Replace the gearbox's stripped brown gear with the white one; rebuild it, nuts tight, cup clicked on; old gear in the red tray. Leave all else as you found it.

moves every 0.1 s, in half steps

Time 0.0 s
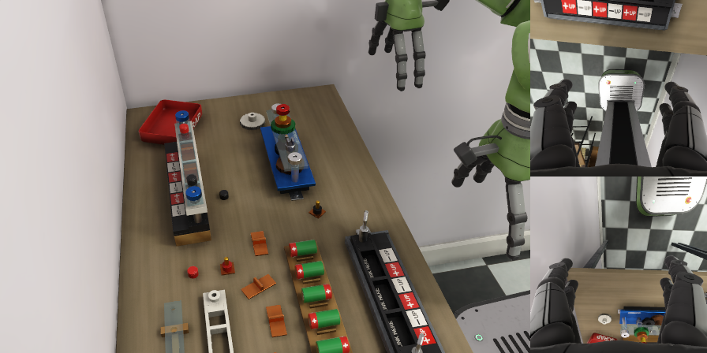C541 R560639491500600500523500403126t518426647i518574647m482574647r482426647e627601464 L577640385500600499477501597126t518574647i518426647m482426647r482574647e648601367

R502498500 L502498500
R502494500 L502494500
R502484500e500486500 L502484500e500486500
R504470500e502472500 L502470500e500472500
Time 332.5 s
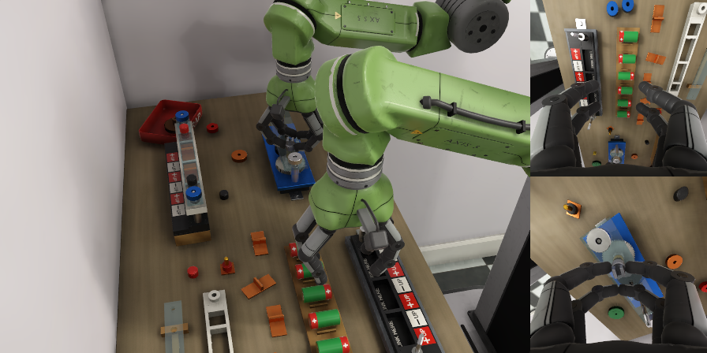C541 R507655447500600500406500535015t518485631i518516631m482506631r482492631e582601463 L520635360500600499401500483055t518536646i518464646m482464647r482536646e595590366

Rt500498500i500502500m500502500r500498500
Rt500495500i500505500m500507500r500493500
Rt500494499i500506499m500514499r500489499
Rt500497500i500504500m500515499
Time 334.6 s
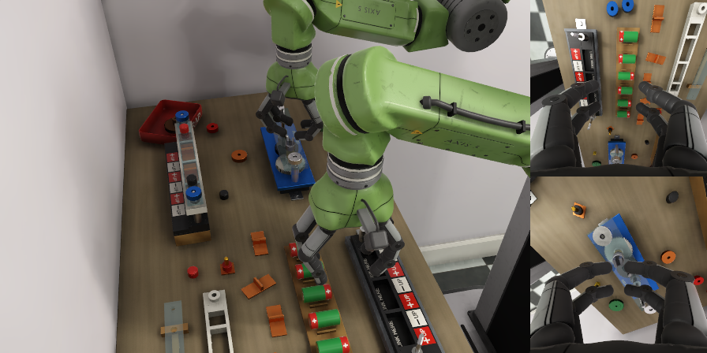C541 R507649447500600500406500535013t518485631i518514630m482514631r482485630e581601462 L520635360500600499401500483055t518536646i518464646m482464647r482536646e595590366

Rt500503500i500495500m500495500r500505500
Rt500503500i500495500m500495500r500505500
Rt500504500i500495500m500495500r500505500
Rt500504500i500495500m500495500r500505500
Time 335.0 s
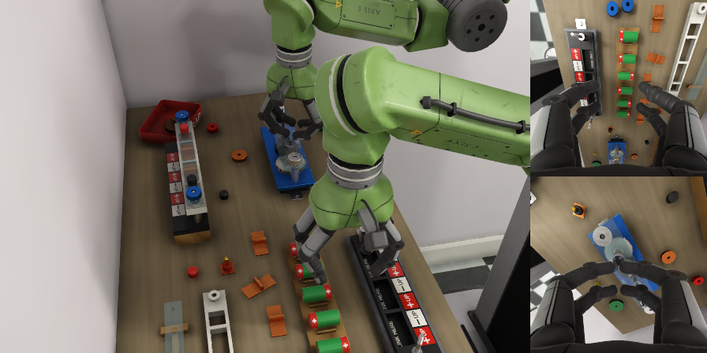C541 R507649447500600500406500535003t518489631i518509631m482509631r482491630e581601462 L520636360500600499401500483055t518536646i518464646m482464647r482536646e595590366

Rt500504500i500495500m500495500r500505500
Rt500504500i500497500
R502504500t500500499i500499500m500498499r500501500
R502508500t500502498i500496498m500495497r500505498
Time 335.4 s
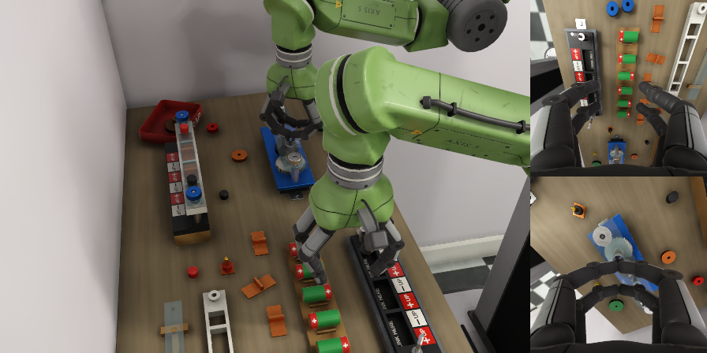C541 R507649447500600500406500535000t518492631i518506631m482506632r482493631e581601462 L520635360500600499401500483055t518536646i518464646m482464647r482536646e595590366

R502512500t500502498r500505497
R502512502t500504498i500494497m500493496r500506496
R504516502
R504522502t500506498i500492496m500490494r500509495
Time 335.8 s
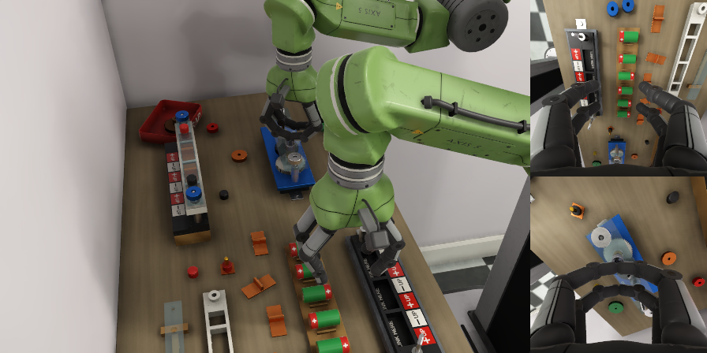C541 R506650447499600500406499535000t518493629i518504629m482506631r482494631e581601463 L520635360500600499401500483055t518536646i518464646m482464647r482536646e595590366

R504524502t500507497i500490495m500488492r500511493
R504526504
R504526504
hold
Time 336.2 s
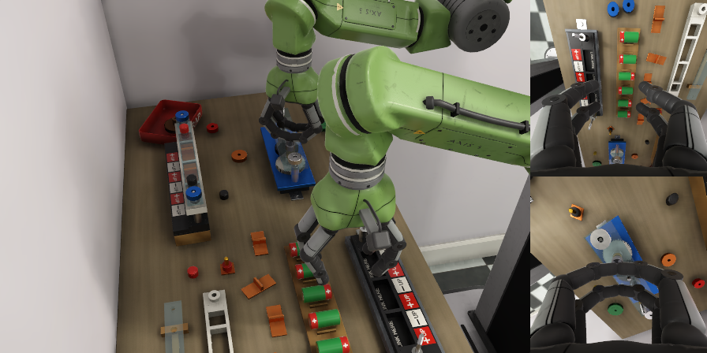C541 R506651447498600499406499534000t518494627i518504627m482505631r482494630e581601463 L520635359500600500401500483055t518536646i518464646m482464647r482536646e595590366

hold
R506498503t500505499i500491497m500489493
R507472505504498496500t500499501i500499500m500497496r500503496
R507452509502480498500t500487503i500513502m500512499r500488500
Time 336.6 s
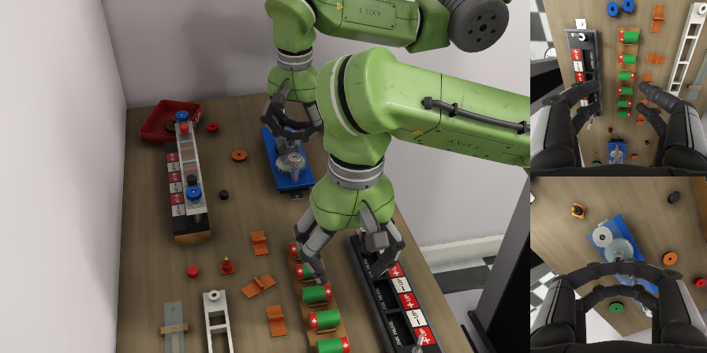C541 R507649447500600499406500534000t518493629i518504629m482505631r482494630e581601463 L520636360500600499401500483055t518536646i518464646m482464647r482536646e595590366

R510442519502454500500t500479502i500523502m500523500r500478501
R522452538502422500500t500481501i500523501m500522501r500478501
R530466557502400500500i500515501
R537488575500388500500i500507500r500494500
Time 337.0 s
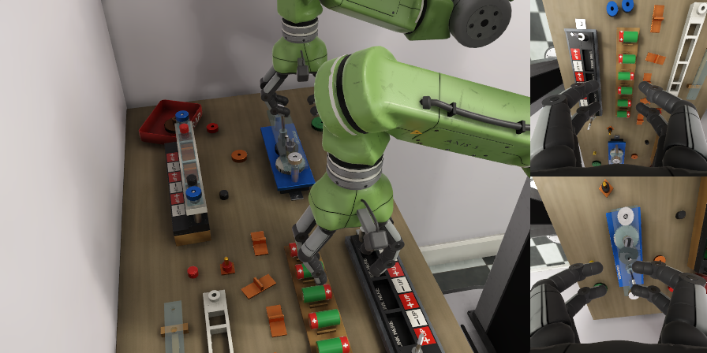C541 R510639455500600500401500486038t518472631i518527630m482527631r482473630e584599463 L520635360500600499401500483055t518536646i518464646m482464647r482536646e595590366

R538506585500384500500t500499500
R539524587502384500500
R538538583502384500500
R538552577502382500500
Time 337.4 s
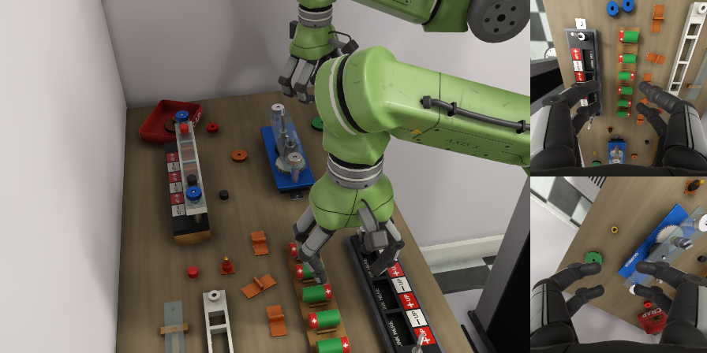C541 R517643472500600499442499418042t518471631i518529631m482529631r482471631e592598464 L520635360500600499401500483055t518536646i518464646m482464647r482536646e595590366

R535560569502382500500
R528572558502384500500
R522578544502388500500
R515574527502408502500
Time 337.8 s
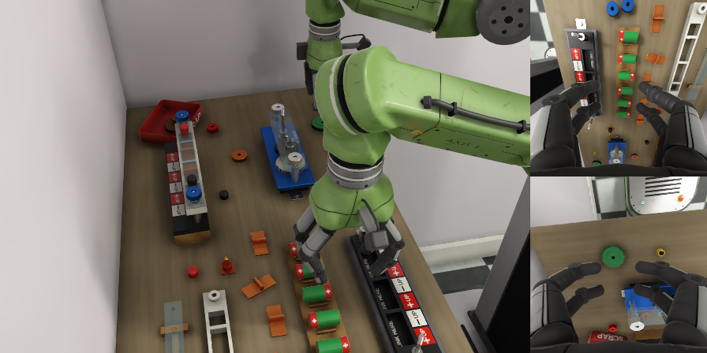C541 R523657484501600499520499402042t518471631i518529631m482529631r482471631e596598462 L520635360500600499401500483055t518536646i518464646m482464647r482536646e595590366

R509564513500432502500
R505546506500464502500
R502530502
R502514500
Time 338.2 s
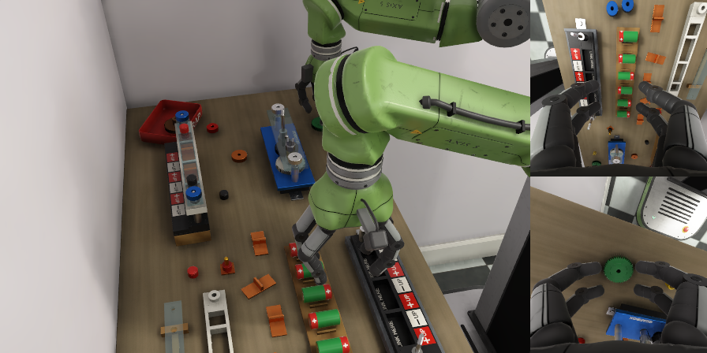C541 R524668486500600499549499413042t518471631i518529631m482529631r482471631e597599461 L520635360500600499401500483055t518536646i518464646m482464647r482536646e595590366

hold
hold
hold
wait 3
R502508498
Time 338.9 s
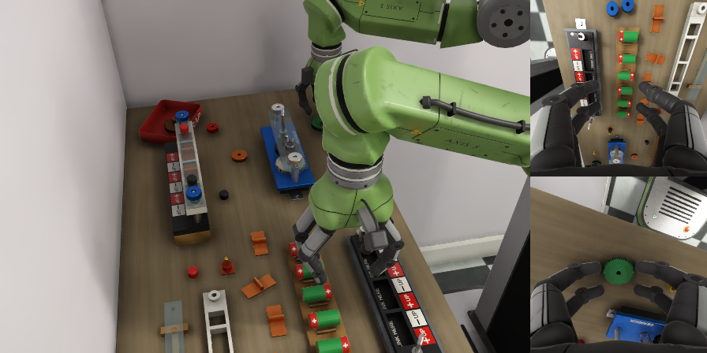C541 R524668486500600500549500413042t518471631i518529631m482529631r482471631e597599461 L520635360500600499401500483055t518536646i518464646m482464647r482536646e595590366

R500518498500498500500
R500526498
R500526500
R502518500
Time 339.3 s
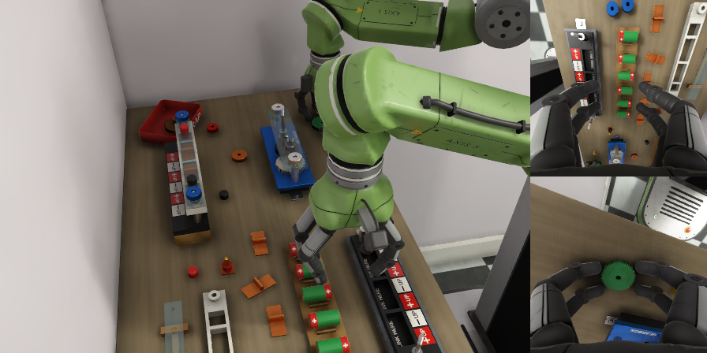C541 R524673486500600500550500413042t518471631i518529631m482529631r482471631e596599462 L520635360500600499401500483055t518536646i518464646m482464647r482536646e595590366

hold
hold
Rt500504500i500497500m500497500r500503500
Rt500506500i500495500m500495500r500505500
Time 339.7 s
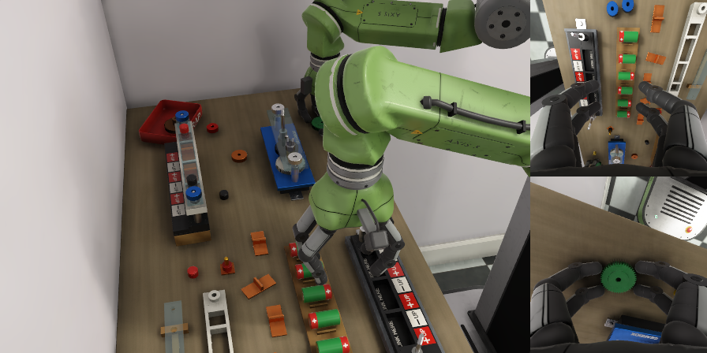C541 R524673486500600500550500413039t518473631i518528630m482528630r482473630e596599462 L520635360500600499401500483055t518536646i518464646m482464647r482536646e595590366

hold
Ri500495500m500495500r500505500
Ri500495500m500495500r500505500
Rt500501500m500495500r500505500
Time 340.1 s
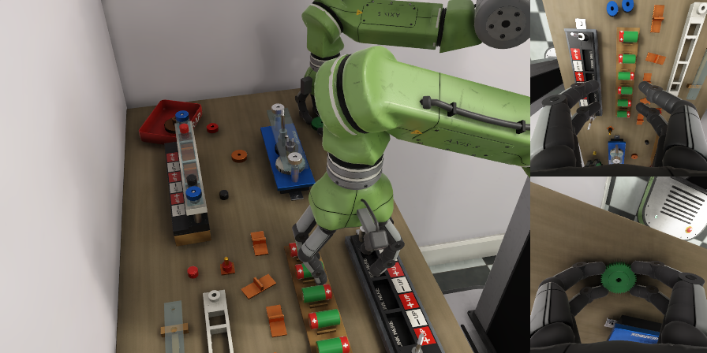C541 R524674486500600500550500413030t518477630i518523630m482522630r482478630e596599462 L520635360500600499401500483055t518536646i518464646m482464647r482536646e595590366

Rt500498500i500500501m500499500r500500501
Rt500500499i500497498m500496498r500504498
Rt500504498i500493497m500493497r500508497
Rt500506497i500490495m500490495r500511495
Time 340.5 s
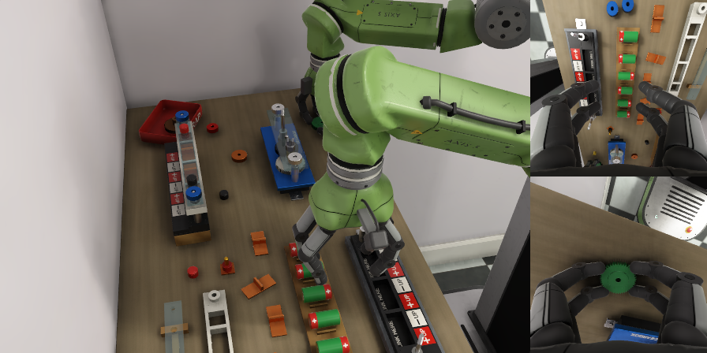C541 R524674485500600500550500413029t518477630i518521630m482521630r482479630e596599462 L520636360500600499401500483055t518536646i518464646m482464647r482536646e595590366

R502498502t500503499i500494498m500494498r500507498
R504490500
R502476498500498500500
R497448492500486500500
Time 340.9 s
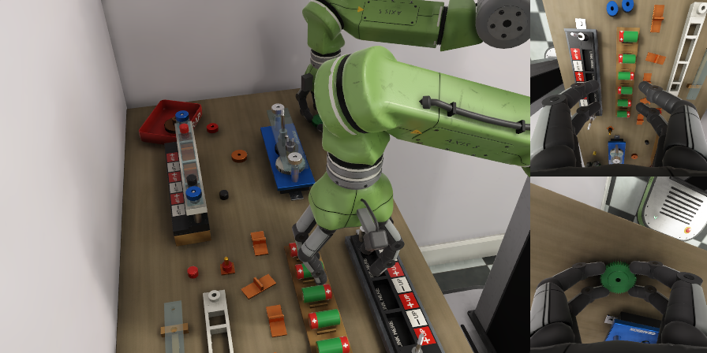C541 R524671485500600500551500414028t518477630i518521630m482520630r482479630e596599462 L520635360500600499401500483055t518536646i518464646m482464647r482536646e595590366

R488422485500470500500r500506497
R473404470500454500500
R461400454500444500500t500504498i500493497m500493497r500508496
R450404439500440500500i500492497m500492497r500509496
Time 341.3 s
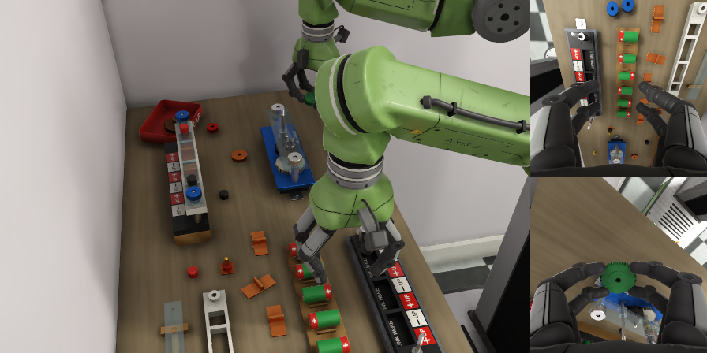C541 R518652478499600500576501435028t518477630i518521630m482520630r482480630e594597463 L520635360500600499401500483055t518536646i518464646m482464647r482536646e595590366

R443414431500438500500t500505498i500491496
R439426428500438498500
R441442429500440498500
R452468442498448500500
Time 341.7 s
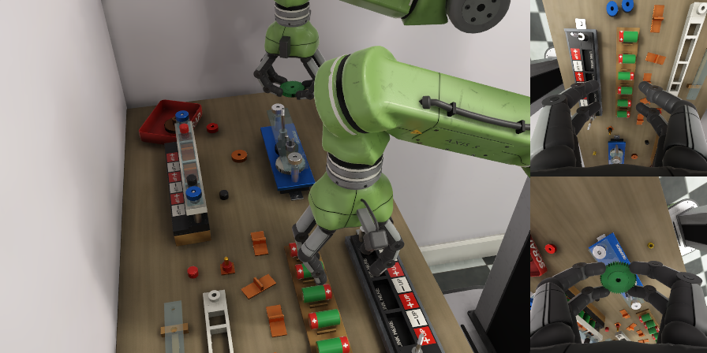C541 R505638464500600501596500473028t518477630i518521629m482520630r482480630e582593464 L520636360500600499401500483055t518536646i518464646m482464647r482536646e595590366

R468494461498460500500
R486518479498476500500
R497530492
R502524500
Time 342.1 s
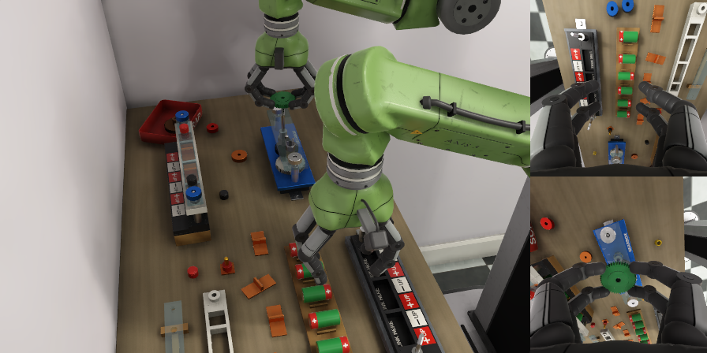C541 R502642460501600500599499487028t518477630i518521629m482520630r482480630e577593464 L520635360500600499401500483055t518536646i518464646m482464647r482536646e595590366

R502510502
hold
hold
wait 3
R502502500
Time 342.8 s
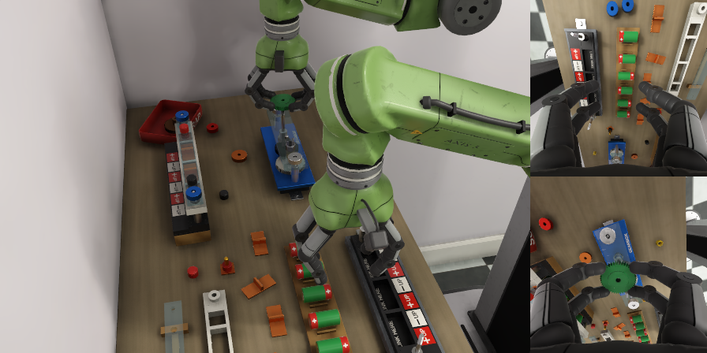C541 R502643460500600500599500487028t518477630i518521629m482520630r482480630e578594464 L520635360500600499401500483055t518536646i518464646m482464647r482536646e595590366

R502506500
R502510500
R502512500
R502508500
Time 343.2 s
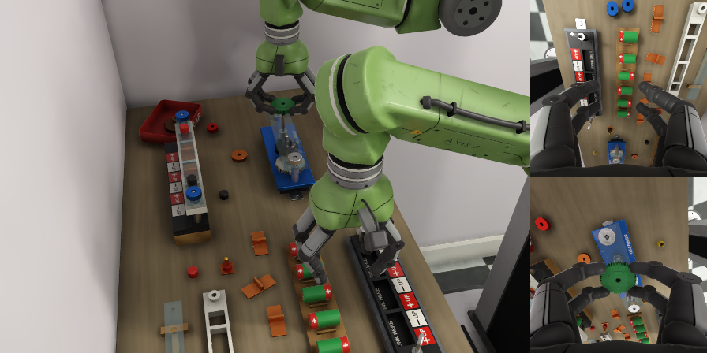C541 R502645460500600500599500487028t518477630i518521629m482520630r482480630e578594464 L520635360500600499401500483055t518536646i518464646m482464647r482536646e595590366

hold
hold
R502510500
R502520500
R502530502
